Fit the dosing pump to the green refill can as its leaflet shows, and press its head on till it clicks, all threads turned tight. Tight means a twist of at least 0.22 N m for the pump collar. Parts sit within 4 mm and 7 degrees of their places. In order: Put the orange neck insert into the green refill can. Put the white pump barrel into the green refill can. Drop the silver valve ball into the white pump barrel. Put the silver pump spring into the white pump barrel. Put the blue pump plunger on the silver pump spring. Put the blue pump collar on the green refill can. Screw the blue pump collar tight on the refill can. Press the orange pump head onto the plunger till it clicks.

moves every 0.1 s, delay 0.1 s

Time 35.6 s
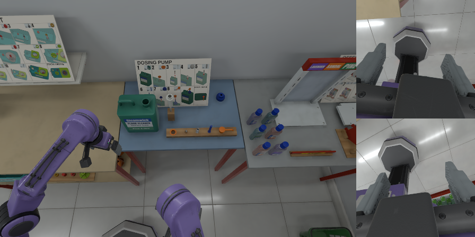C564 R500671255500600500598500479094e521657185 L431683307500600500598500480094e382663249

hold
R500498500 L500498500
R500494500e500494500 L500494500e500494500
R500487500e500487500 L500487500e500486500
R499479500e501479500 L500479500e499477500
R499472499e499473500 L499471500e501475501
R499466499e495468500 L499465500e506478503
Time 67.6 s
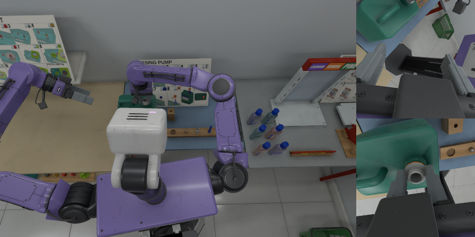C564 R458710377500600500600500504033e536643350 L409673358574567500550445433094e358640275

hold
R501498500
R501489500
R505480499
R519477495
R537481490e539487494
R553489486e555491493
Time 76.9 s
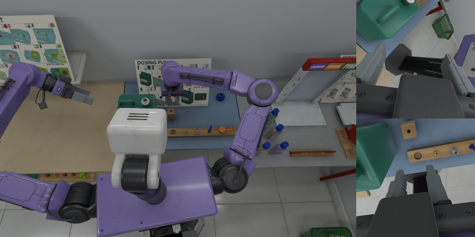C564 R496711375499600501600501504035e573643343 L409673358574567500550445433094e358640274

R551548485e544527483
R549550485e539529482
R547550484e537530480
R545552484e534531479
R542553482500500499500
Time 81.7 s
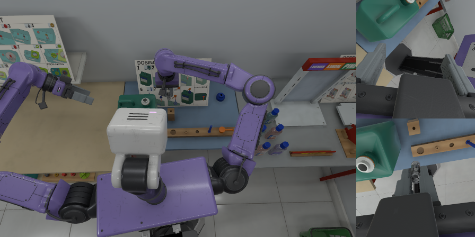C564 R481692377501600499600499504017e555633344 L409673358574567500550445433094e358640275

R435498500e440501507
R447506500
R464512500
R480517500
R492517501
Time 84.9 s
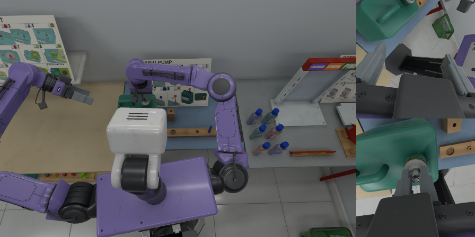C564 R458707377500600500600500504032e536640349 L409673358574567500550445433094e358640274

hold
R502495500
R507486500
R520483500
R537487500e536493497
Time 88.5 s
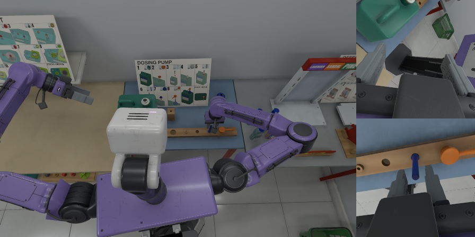C564 R544752362500600500600500505032e607667316 L409673358574567500550445433094e358640274

hold
R500502500
hold
hold
R500500500500500500475
hold
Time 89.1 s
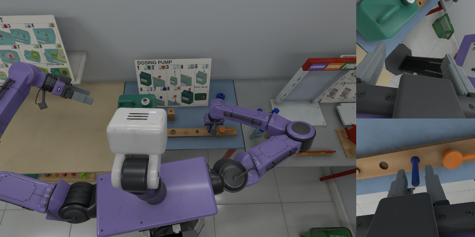C564 R544754362500600500600500505032e607667317 L409673358574567500550445433094e358640274

hold
hold
R500495500
R500486500
R499475505e504501494
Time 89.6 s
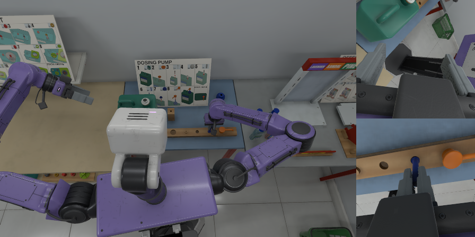C564 R544753362500600500600500505011e607667316 L409673358574567500550445433094e358640274

R498465512e501497498
R492456518
R484448523
R473443523
R463442519
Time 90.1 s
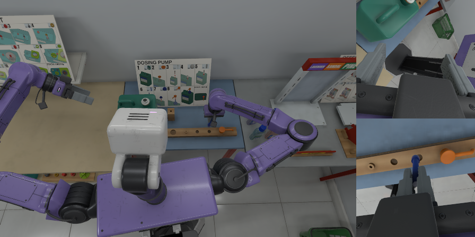C564 R540736368500600500600500505011e605663319 L409673358574567500550445433094e358640274

R455444514
R451446510
R449447509e466465529
R449447509500500501500
R448447509
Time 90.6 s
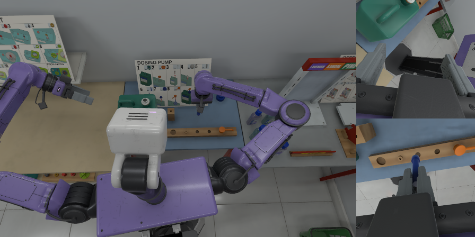C564 R521714373501600500600499505011e593649331 L409673358574567500550445433094e358640274

R448447509
R447448509e455467518
R447449508e453469516
R444453507e449472515
R440457506e445474513
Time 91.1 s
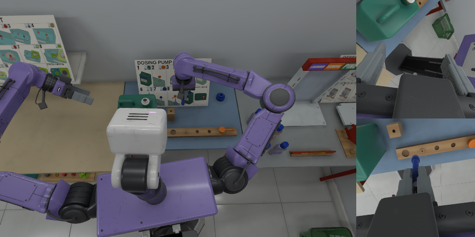C564 R500693376500600500600500505011e574635338 L409673358574567500550445433094e358640274

R435466505e440479512
R431475503e437485511
R429485501e435491510
R429493499e435496508
R436500498e441501506
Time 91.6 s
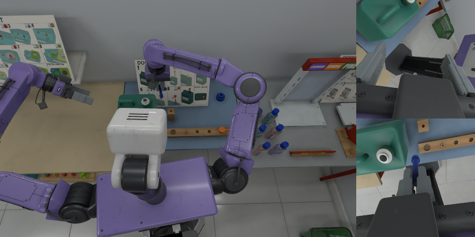C564 R472683377501600500600499505011e549629342 L409673358574567500550445433094e358640274

R448506498e452505505
R465512499
R481516500
R492516501
R498511501
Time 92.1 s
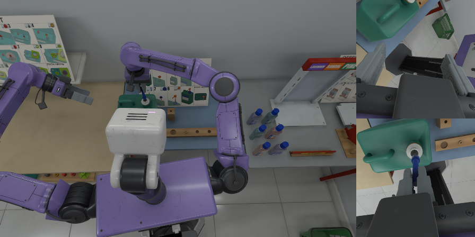C564 R458687376500600500600500505011e535631343 L409673358574567500550445433094e358640274

R500506501
hold
hold
hold
R501503501
R501505501
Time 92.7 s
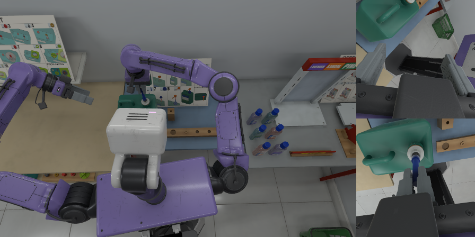C564 R458688376500600501600500505011e535631344 L409673358574567500550445433094e358640274

R501508501
R500509501
R500507500
hold
hold
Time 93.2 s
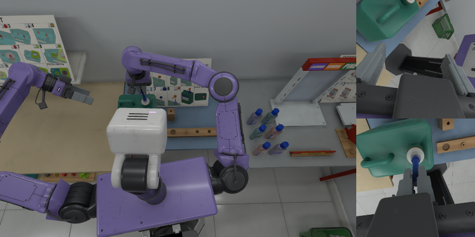C564 R458691377500600500600500505011e535632344 L409673358574567500550445433094e358640274

hold
hold
R500509500
R500518500
R500524500e501511507
R501523500
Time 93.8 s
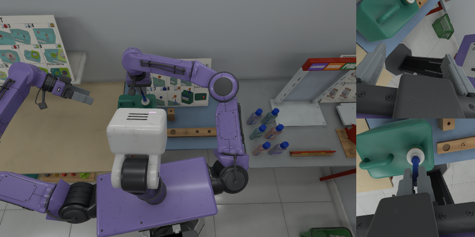C564 R458695377500600500600500505011e535634345 L409673358574567500550445433094e358640274

R501516500
hold
hold
hold
hold
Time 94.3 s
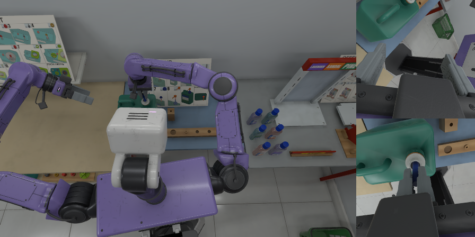C564 R458699377500600501600500505011e536636346 L409673358574567500550445433094e358640274

hold
R500501500500500500539
hold
R500500500
hold
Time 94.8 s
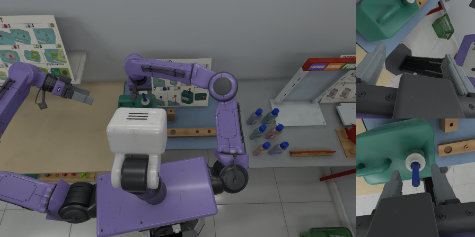C564 R458700377500600501600500505050e536636346 L409673358574567500550445433094e358640274

R500493500
R500483500
R508473502
R521467504e517488494
R539472508e533491495
R554484511e546496496
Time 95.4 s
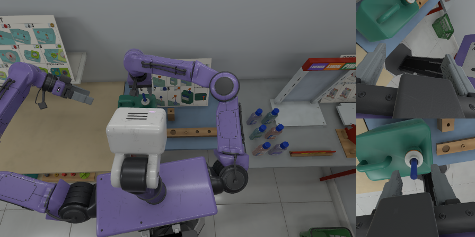C564 R461692378500600501600500505050e540632345 L409673358574567500550445433094e358640274

R565496514e554501496
R569506515e557506495
R570512514e556511494
R569518514e554515492
R567523513499500499500e551519491
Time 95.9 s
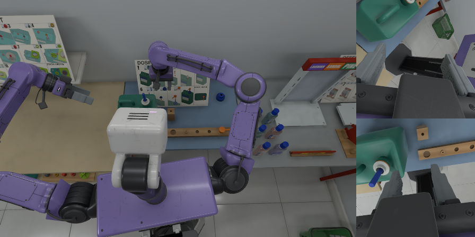C564 R486691384499600501600501505050e563634343 L409673358574567500550445433094e358640274

R566528513e548522490
R564532513e545524489
R563534512e542525488
R562536512e540526486
R562535512e537525484
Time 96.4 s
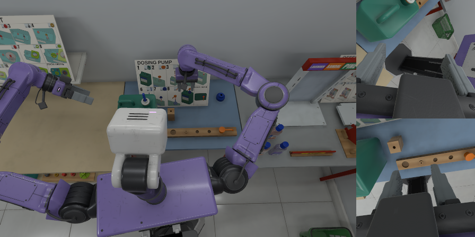C564 R512703389500600500600500505050e581644339 L409673358574567500550445433094e358640274

R561536513e533526484
R561535514500501500500e530526484
R560536517e525525486
R559536520e519523489
R556537526e511520495
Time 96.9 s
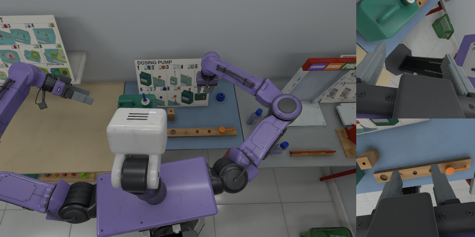C564 R536717396499600500600501505050e593654333 L409673358574567500550445433094e358640274

R552537532e503518502
R548536538e494516511
R543536543e487517517
R539538546
R534542546501500499500
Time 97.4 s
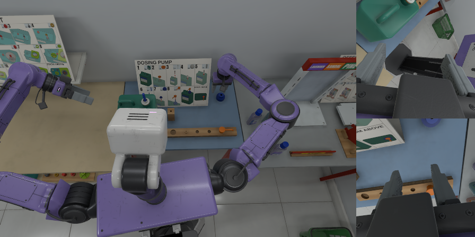C564 R556732410499600499600501504050e591661337 L409673358574567500550445433094e358640274

R528548539
R519553529
R511551518
R505543509
R501530504
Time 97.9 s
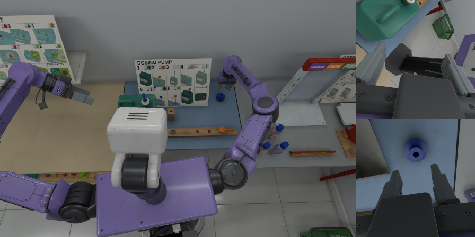C564 R565751422500600499600500505050e580671345 L409673358574567500550445433094e358640274

hold
hold
hold
hold
R500500500
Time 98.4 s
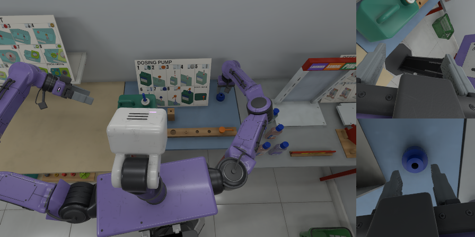C564 R565757423500600500600500505050e579672346 L409673358574567500550445433094e358640274

R500501500
R500507500
R500515500
R499522500e495514501
R499526500
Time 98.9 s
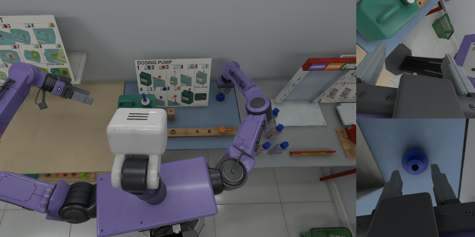C564 R565760423500600500600500505050e578674346 L409673358574567500550445433094e358640274

R500525500
R500520500
R500513500
hold
hold
